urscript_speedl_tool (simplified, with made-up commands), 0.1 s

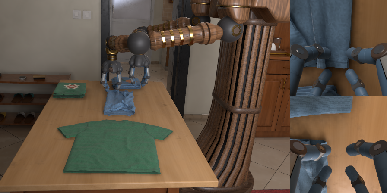R -13 510 1734, 0 100 0, 77 0 -63, 47, tips 0 -34 179, 34 0 179, 0 33 179, -34 0 179. L -179 552 1723, 0 100 0, -67 0 -74, 48, tips 0 34 179, 33 0 179, 0 -34 179, -33 0 179. Base. Camera 584, 2 33 94, 100 -5 0

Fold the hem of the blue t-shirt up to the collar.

right: speedl(in_tool([0.000, 0.000, 0.000, 0.00, 0.00, 0.00]), a=5)
right: rq_move(192)
right: set_thumb([0.000, 0.000, 0.000])
right: set_index([0.000, 0.000, 0.000])
right: set_middle([0.000, 0.000, 0.000])
right: set_ring([0.000, 0.000, 0.000])
left: speedl(in_tool([0.006, -0.002, 0.023, 0.00, 0.00, 0.00]), a=5)
left: rq_move(192)
left: set_thumb([0.000, 0.000, 0.000])
left: set_index([0.000, 0.000, 0.000])
left: set_middle([0.000, 0.000, 0.000])
left: set_ring([0.000, 0.000, 0.000])
set_base([0.000, 0.000, 0.00])
